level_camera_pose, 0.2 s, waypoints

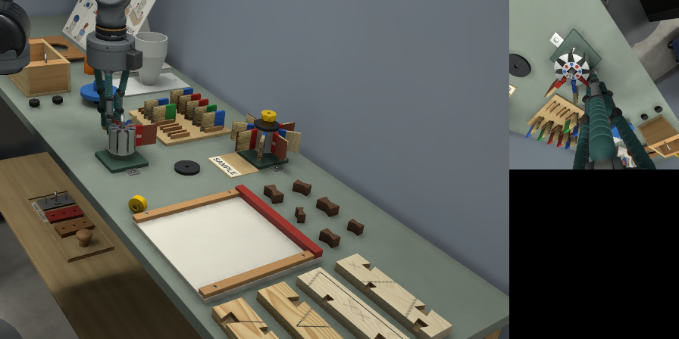R -252 613 1291, 1 100 0, -82 0 -57, 15. Base. Camera 685, 6 47 88, 99 -12 0
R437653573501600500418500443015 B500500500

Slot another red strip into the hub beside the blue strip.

R437654573500600500418500443025
